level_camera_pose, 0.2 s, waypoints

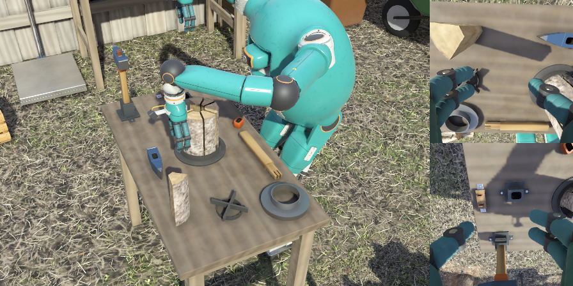R -119 803 1700, 0 100 -1, 40 -1 -91, 63, tips 0 -40 146, 12 39 146, -12 39 146. L -117 909 1129, 0 100 0, -39 0 92, 62, tips 0 40 146, 12 -39 147, -12 -39 146. Base. Camera 1879, 0 63 77, 100 1 0
R470701675500600499540499409063t500500500i500500500m500500500 L471727532500600500461500592062t500500500i500500500m500500500 B500500500

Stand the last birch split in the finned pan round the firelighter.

Rt500499500 L470729520501600499440501580063m500499500
